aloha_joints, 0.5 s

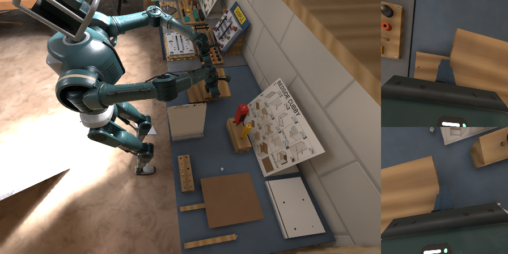R joints 97 8 -120 60 92 -58 58, 642 -78 937, 35 -5 -93, -6 -100 3, 0. L joints 89 26 -104 63 -97 60 -141, 656 187 934, 35 -1 -94, -4 -100 -1, 0. Torso joints 430. Base. Camera 375 -736 1712, 9 53 -85, 99 -15 1
[1.557, 0.453, -1.820, 1.104, -1.699, 1.056, -2.458, 0.00, 1.692, 0.147, -2.096, 1.051, 1.599, -1.012, 1.016, 0.00, 0.430, 0.000, 0.000, 0.000]

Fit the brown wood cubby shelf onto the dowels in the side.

[1.560, 0.455, -1.816, 1.116, -1.697, 1.052, -2.453, 0.00, 1.697, 0.150, -2.091, 1.062, 1.599, -1.006, 1.021, 0.00, 0.430, -0.004, -0.002, 0.000]
